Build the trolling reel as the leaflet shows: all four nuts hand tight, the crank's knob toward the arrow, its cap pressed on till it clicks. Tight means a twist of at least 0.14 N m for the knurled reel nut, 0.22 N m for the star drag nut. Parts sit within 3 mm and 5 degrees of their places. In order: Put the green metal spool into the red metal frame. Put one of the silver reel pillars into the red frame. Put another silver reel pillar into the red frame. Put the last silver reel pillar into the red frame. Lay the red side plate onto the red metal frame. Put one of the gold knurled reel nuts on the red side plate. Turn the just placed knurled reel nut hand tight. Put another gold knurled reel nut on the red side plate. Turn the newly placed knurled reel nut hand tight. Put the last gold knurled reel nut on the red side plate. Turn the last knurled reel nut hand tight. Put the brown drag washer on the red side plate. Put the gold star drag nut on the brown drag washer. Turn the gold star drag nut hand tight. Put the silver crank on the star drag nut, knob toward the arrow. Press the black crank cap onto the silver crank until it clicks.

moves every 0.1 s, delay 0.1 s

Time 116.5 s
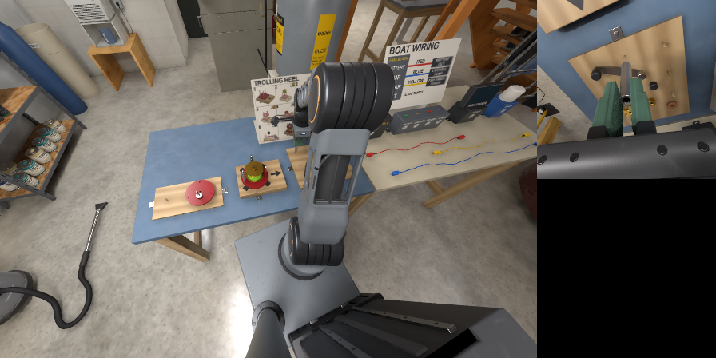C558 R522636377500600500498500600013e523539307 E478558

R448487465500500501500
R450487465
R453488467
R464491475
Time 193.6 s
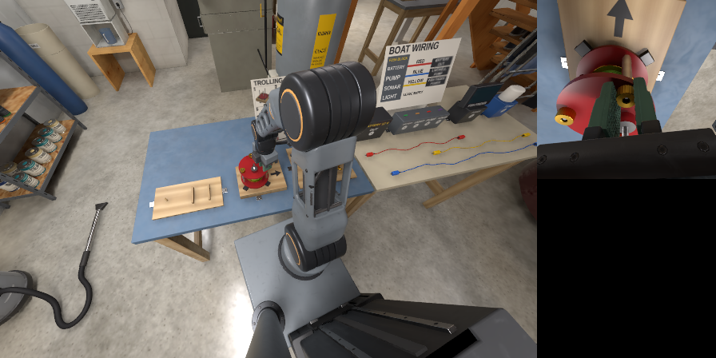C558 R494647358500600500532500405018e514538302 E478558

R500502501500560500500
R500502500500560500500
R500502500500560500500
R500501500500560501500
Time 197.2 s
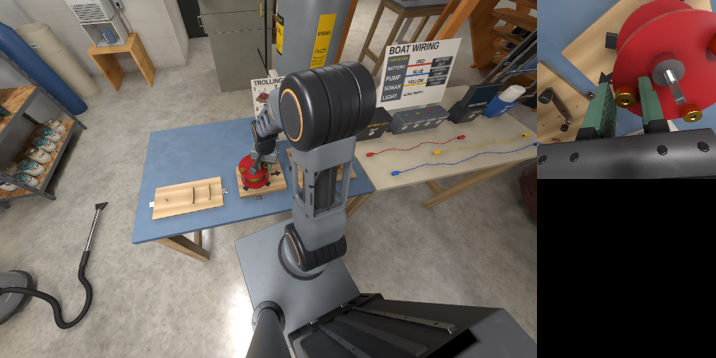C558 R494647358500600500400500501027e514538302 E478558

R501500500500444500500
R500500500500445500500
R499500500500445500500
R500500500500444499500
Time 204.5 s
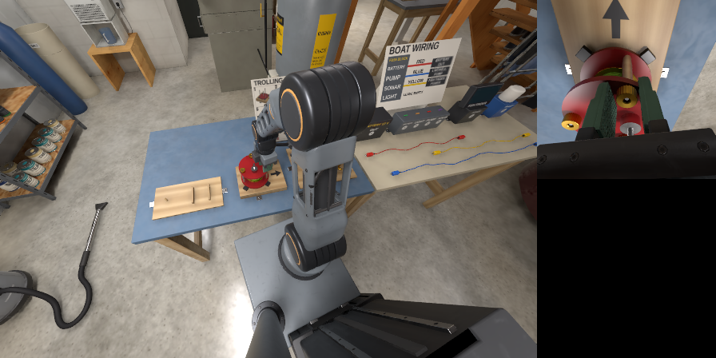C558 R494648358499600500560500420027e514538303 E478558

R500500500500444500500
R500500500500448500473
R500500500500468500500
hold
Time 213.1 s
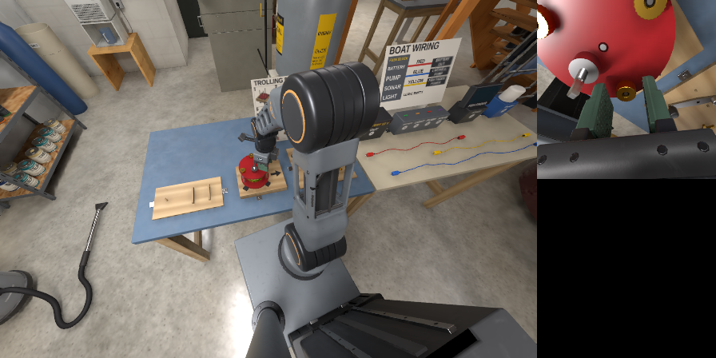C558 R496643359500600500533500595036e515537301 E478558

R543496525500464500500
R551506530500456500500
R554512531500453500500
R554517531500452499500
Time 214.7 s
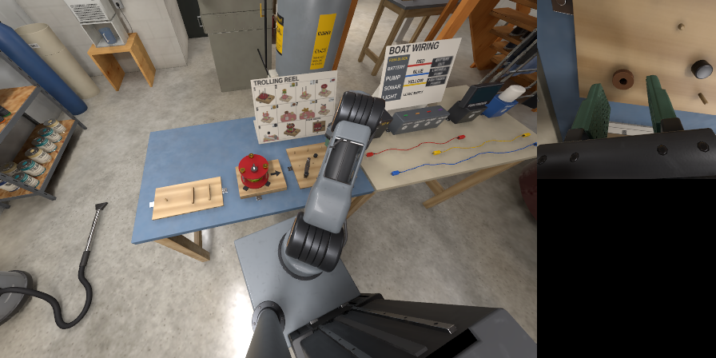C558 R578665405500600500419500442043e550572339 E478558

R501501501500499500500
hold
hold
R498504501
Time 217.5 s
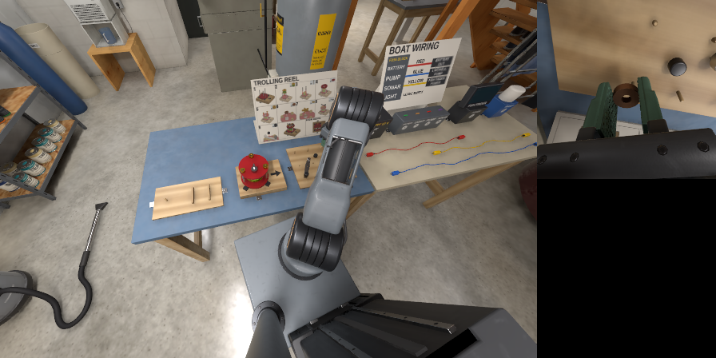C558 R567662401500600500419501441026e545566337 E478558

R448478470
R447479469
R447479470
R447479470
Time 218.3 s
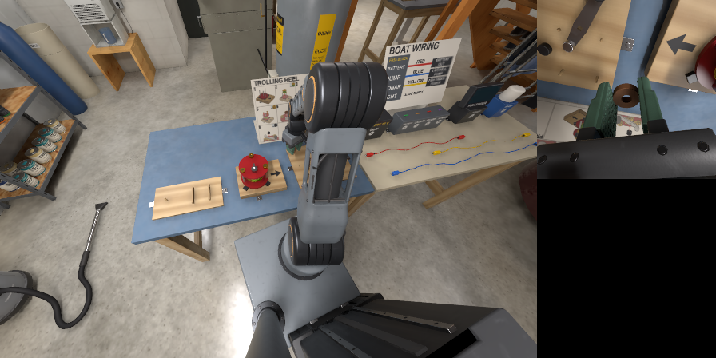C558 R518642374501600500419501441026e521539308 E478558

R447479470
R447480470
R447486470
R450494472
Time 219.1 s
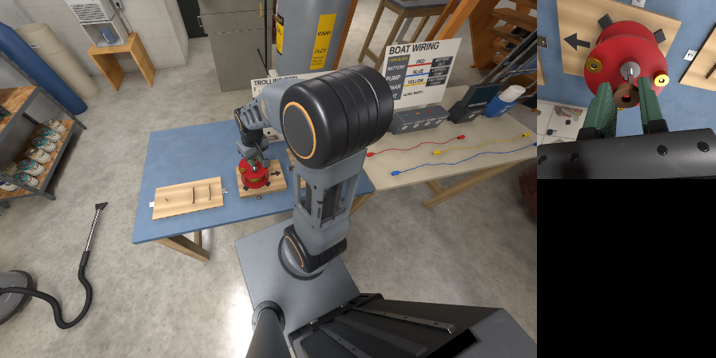C558 R483634355500600500419500441026e514535294 E478558

hold
hold
R500502500
R501505499
R501507499
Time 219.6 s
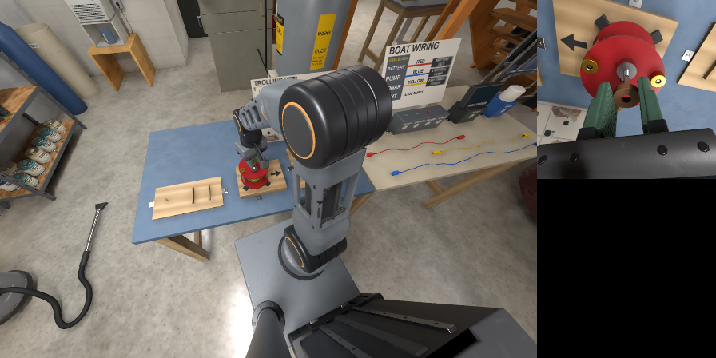C558 R483635354500600499419500441026e514535295 E478558

R500508500
R500509500
R500511500
R500513500
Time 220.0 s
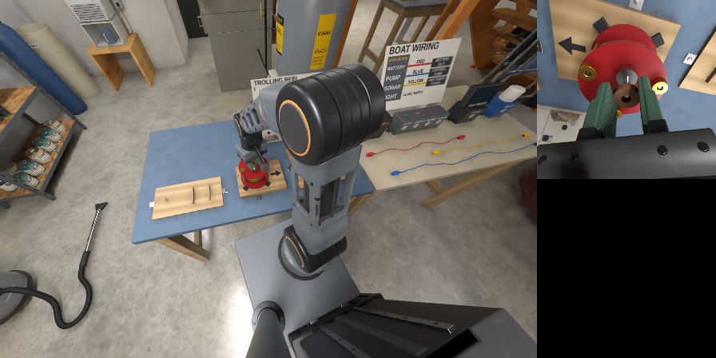C558 R483639354500600499419500441026e513536297 E478558

R500514500
R500512500
R500509500
R500505500
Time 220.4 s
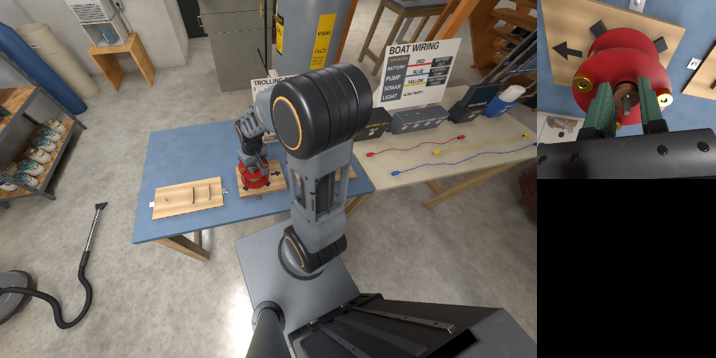C558 R483644354500600499419500441026e511537300 E478558

hold
hold
R500502500500500500517
hold
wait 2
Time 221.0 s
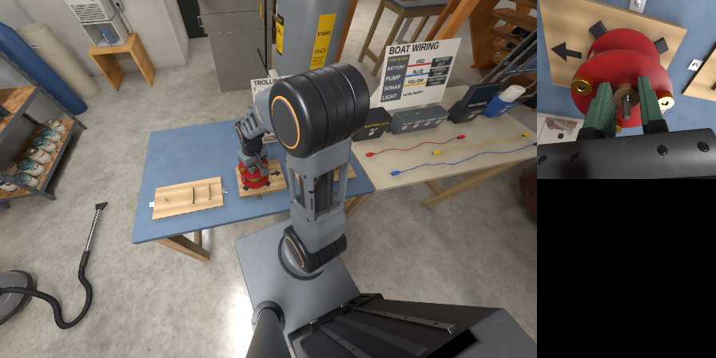C558 R483645354500600499419500441031e511537300 E478558

hold
R500500500
R500496500
R500488500
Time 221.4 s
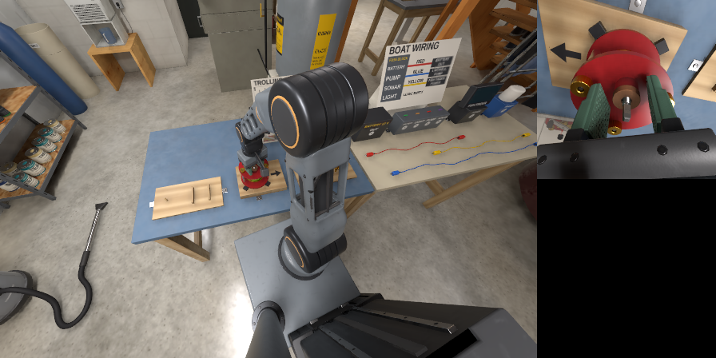C558 R483645354500600499419500441043e511537300 E478558

R500479500
R500472501
R511473503500498500500
R529480507500496500500
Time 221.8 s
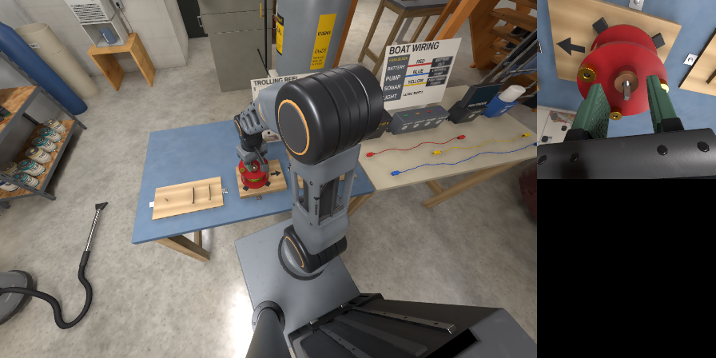C558 R483635355500600500419500441043e515535293 E478558

R544492510499494500500
R552503513499492500500
R554513513500490500524
R555519513501490499500
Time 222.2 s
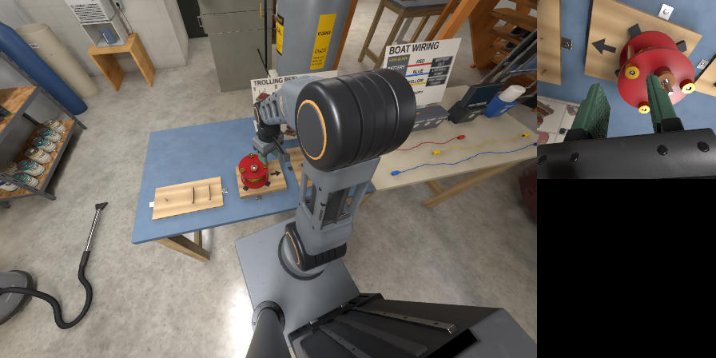C558 R503633359499600499426499433043e520535293 E478558

R555522512500491499500
R554523512500491499500
R554523513501490499500
R554524513501490499500
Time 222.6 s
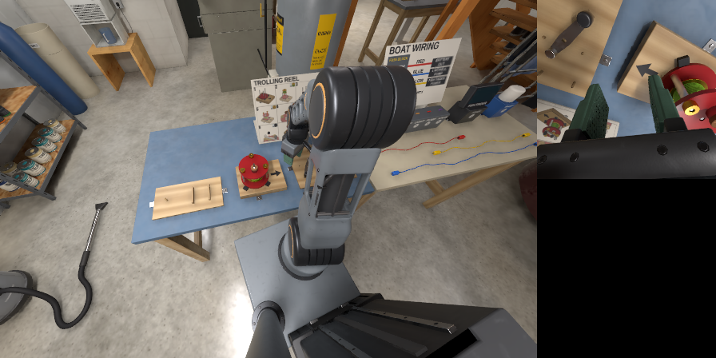C558 R526642364499600499436499423056e525537303 E478558

R554524513500491499500
R554523513500491499500
R554523512500490499500
R553524512501490499500
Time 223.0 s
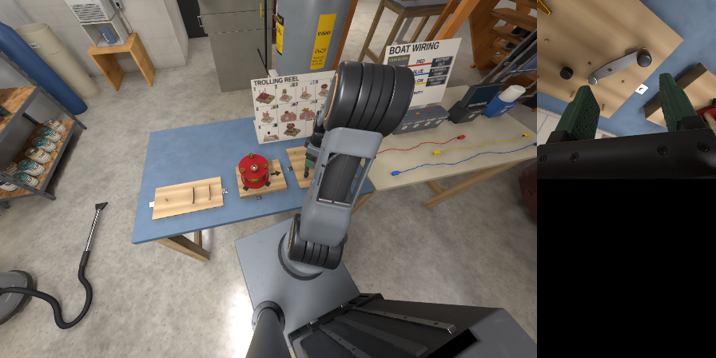C558 R550652369500600499448499415067e535543314 E478558

R553524513501491499500
R551523512500491500500
R543519510500492500500
R529513507500495499500
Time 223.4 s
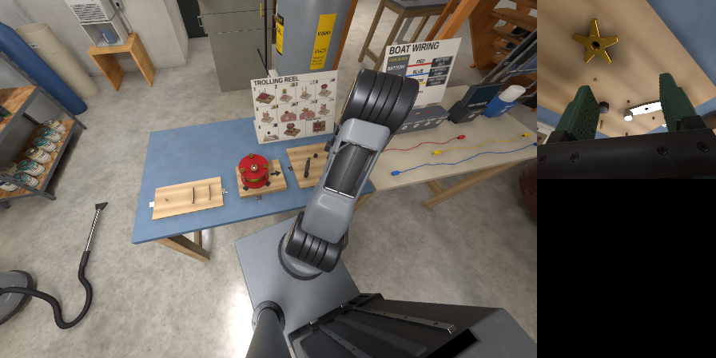C558 R572662374499600499461499408067e547552322 E478558

R516507504501497499500
hold
R502501501
R500501500
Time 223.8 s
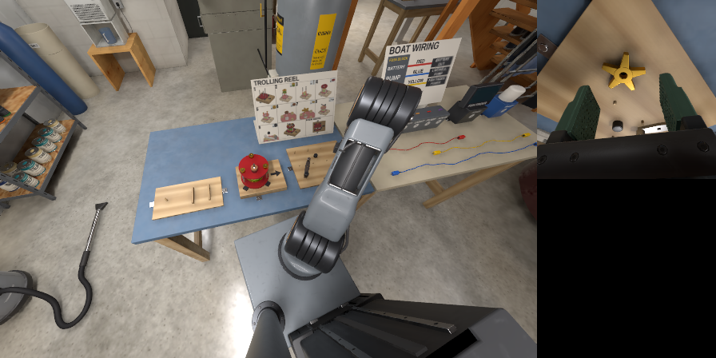C558 R579664375500600500464500407067e550555324 E478558

hold
hold
R500505501
R500511501
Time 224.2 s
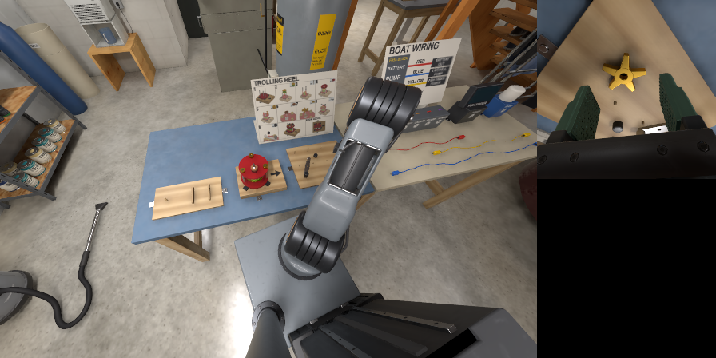C558 R579665375500600500464500407067e550555324 E478558

R500517501
R500520500500501500500
R500518500
R500513500
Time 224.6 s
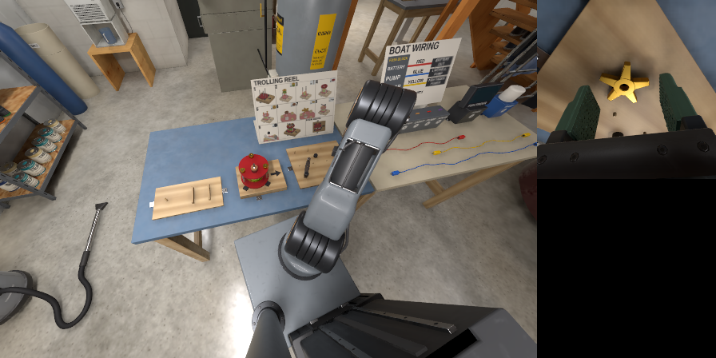C558 R579672376500600500463500407067e552559328 E478558

R500506500
R500502500
hold
R500500500500500499460
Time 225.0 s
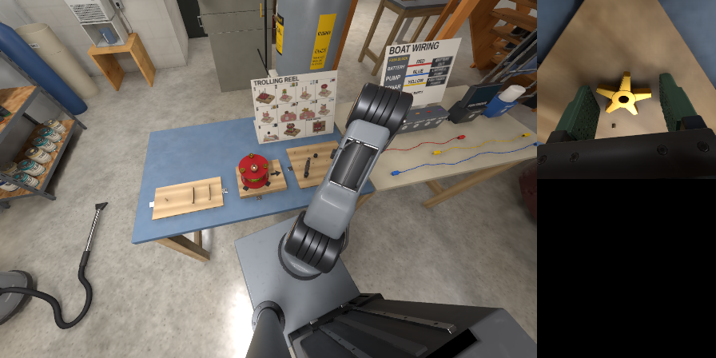C558 R579675376500600500463500407067e553560329 E478558

R500500500500500499460
R500500500500500500460
hold
R500500500500500500460
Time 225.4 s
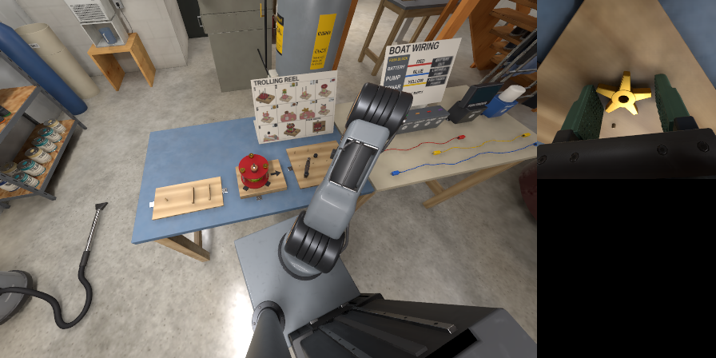C558 R579675376500600500463500407052e552560329 E478558

R500500500500500500490
R500500500500500500490
R500500500500500500490
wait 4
R499492500
R495483499500498500500
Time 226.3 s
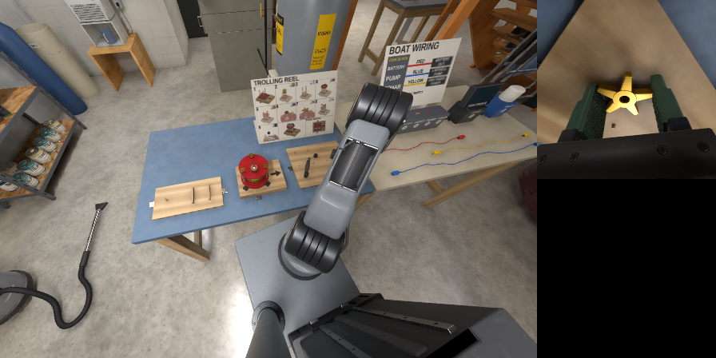C558 R579674376500600500463500407051e552559328 E478558

R480478495500487500500
R463476491500474500500
R452476489499467500500
R448476488499465501500
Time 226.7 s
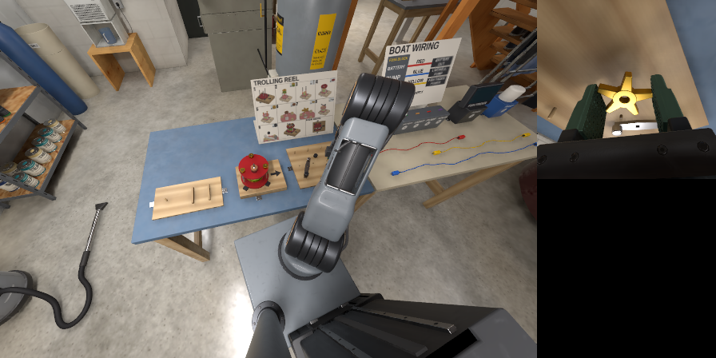C558 R564663373501600500496500400051e543550322 E478558

R448477488499465501500
R447477488500465501500
R447476488500464501500
R447476487499464500500
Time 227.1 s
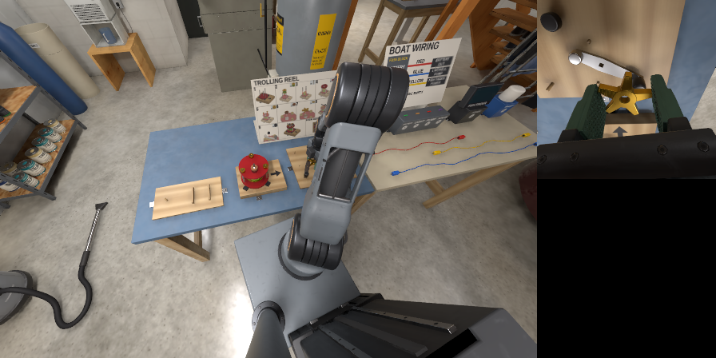C558 R541653368500600500548500412051e530541311 E478558

R447477487499464500500
R447477488500464501500
R447476488500464501500
R447477488499465501500
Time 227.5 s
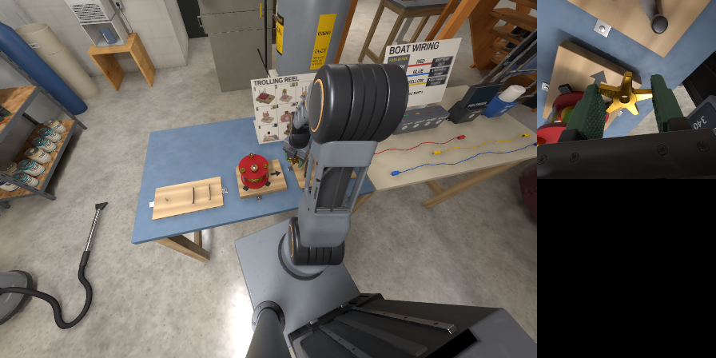C558 R518643362501600501586500449051e522536300 E478558

R447478488499465501500
R447479488499464501500
R447486488499465501500
R449493489500468501500
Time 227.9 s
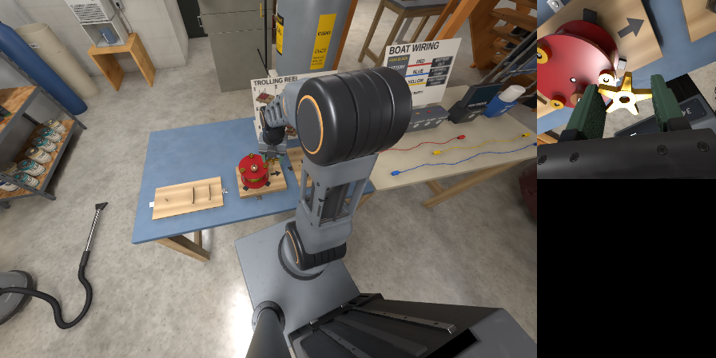C558 R495635357500600500600500500051e517535293 E478558

R461498491500476501500
R475500494500485501500
R488501498500493501500
hold
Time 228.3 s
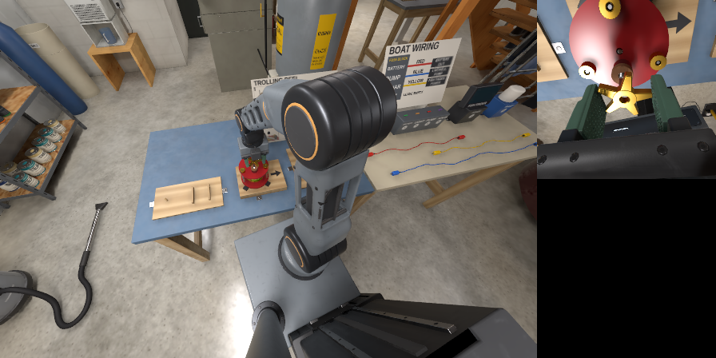C558 R483634354500600500597500526051e515535294 E478558

hold
hold
R500502500499500500500
R500504500
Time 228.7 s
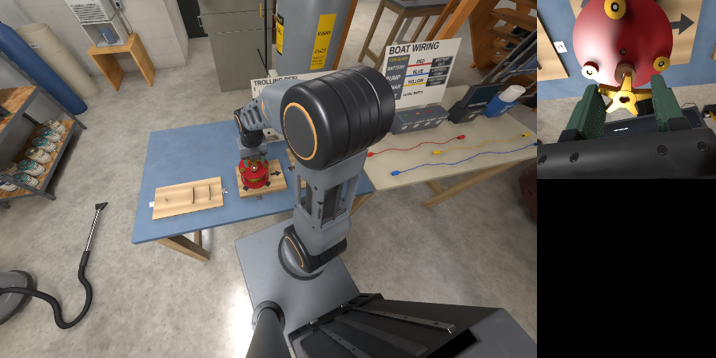C558 R483635355499600500597501526051e514535294 E478558

R501506500
R501508500
R500509500
R500510500
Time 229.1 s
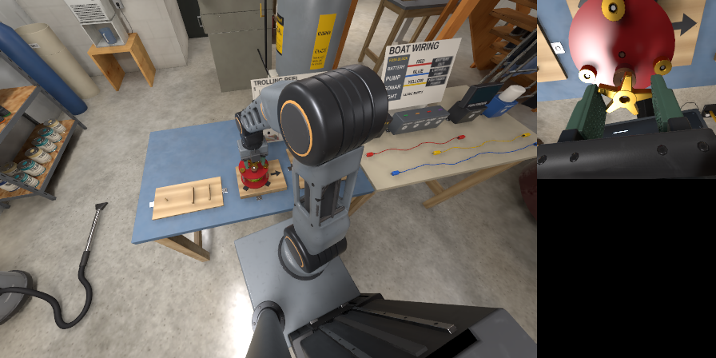C558 R483638355499600499597501525051e514536296 E478558

R500513500
R500511500
R500506500
hold
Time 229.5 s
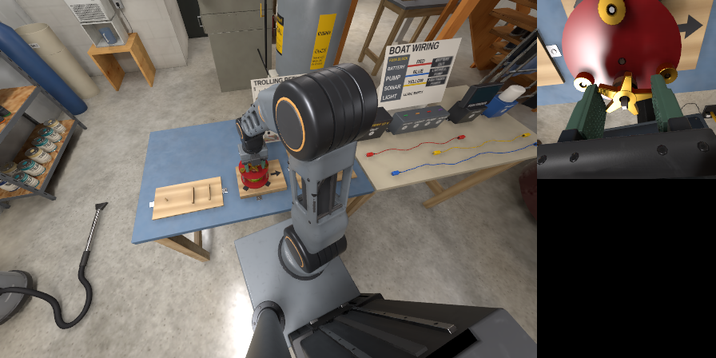C558 R483642354500600499597501526051e512537298 E478558

hold
R500501500500525500500
R500501500500550500500
R500501500500558500500
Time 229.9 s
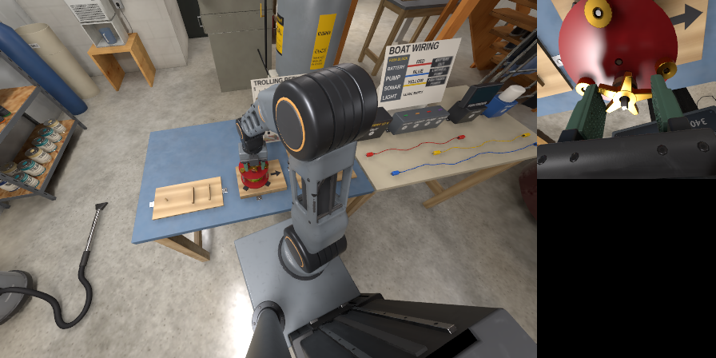C558 R483642354499600499599501489051e512537298 E478558

R500501500500560500500
R499501500500560500500
R499501500500559500500
R499501500499560500500
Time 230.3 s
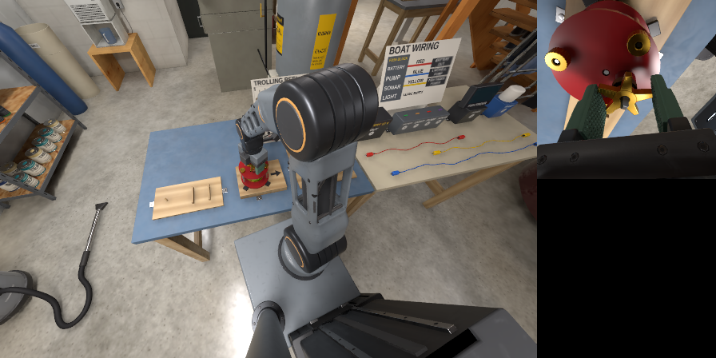C558 R483642354499600500554500416051e512536298 E478558

R499501500499560500500
R499501500499560500500
R499501500499560500500
R499501501499560500500
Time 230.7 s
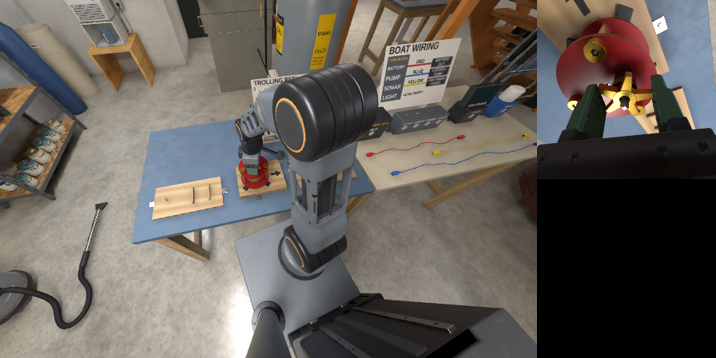C558 R483642354499600500468500405051e512536298 E478558

R499500501499560500500
R499500501499560500500
R499500501499560500500
R499500501499559501500
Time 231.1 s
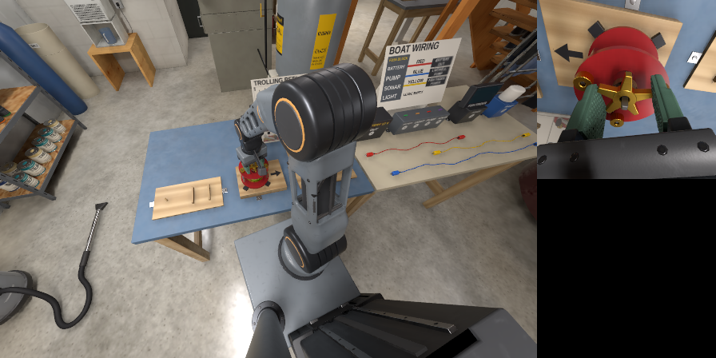C558 R482642354500600500406500467051e512537298 E478558

R500500501499559501500
R500500501499559501500
R500500501499560501500
R500500501499559501500
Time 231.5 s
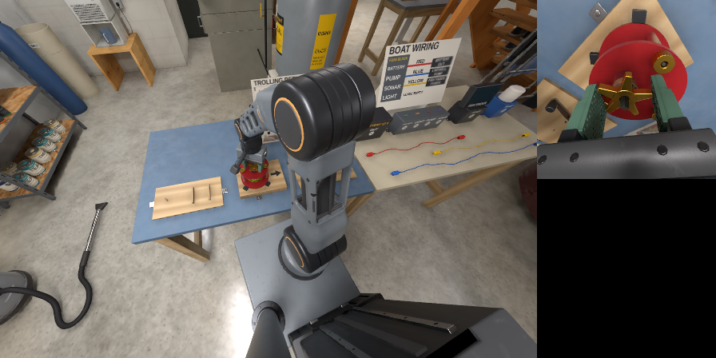C558 R482642355500600500416500553051e512537298 E478558

R500500501500559501500
R501500501500560501500
R501500501500559501500
R501500501500559500500
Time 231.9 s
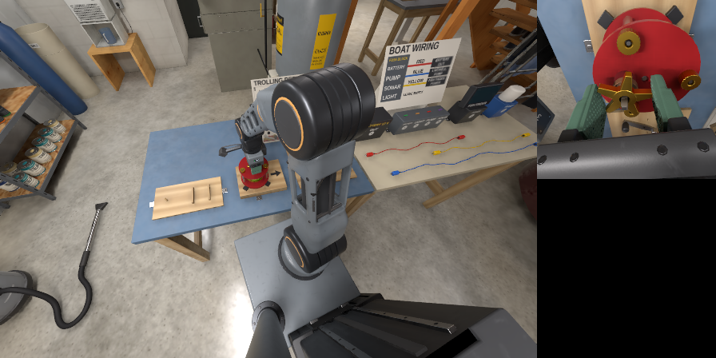C558 R483642355500600499489501599051e512537299 E478558

R501499500500559500500
R501499500500560500500
R501499500500556500515
R500499500500534500500
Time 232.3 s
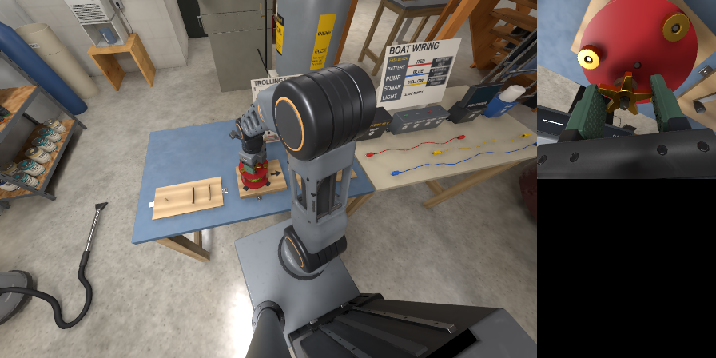C558 R483642355500600499570501572051e512537298 E478558

R500499501500512500500
hold
hold
hold
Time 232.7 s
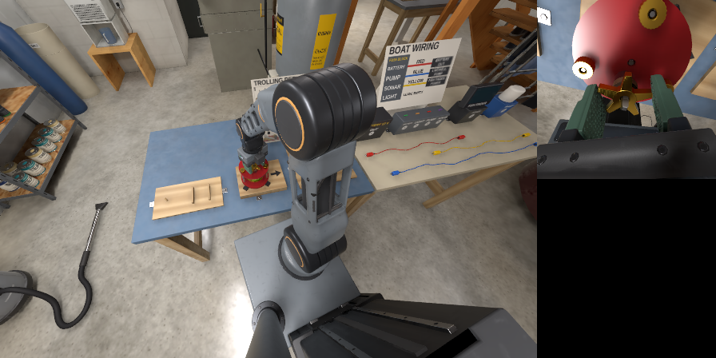C558 R483642354500600499577501564051e512537298 E478558

hold
hold
hold
hold
